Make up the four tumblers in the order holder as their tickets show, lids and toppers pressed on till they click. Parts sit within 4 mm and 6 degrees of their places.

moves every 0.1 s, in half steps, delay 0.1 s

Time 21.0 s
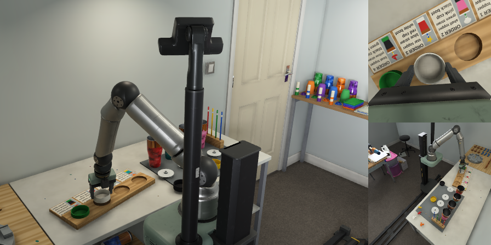C522 R411733598486596524586500551075e451597551

R500524500
R500522500
R500514500
hold
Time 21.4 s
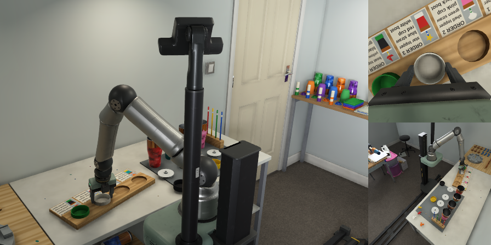C522 R411738598486596524586500551075e448601553

hold
R500502500500500500515
hold
hold
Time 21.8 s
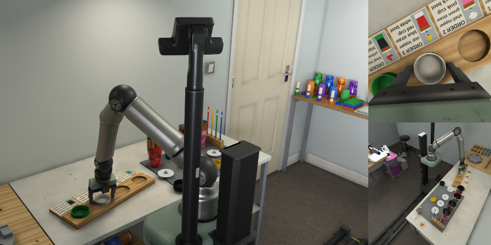C522 R411738598486596524586500551090e448601553

hold
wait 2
R502472502
R509446504
R540442514498502500500
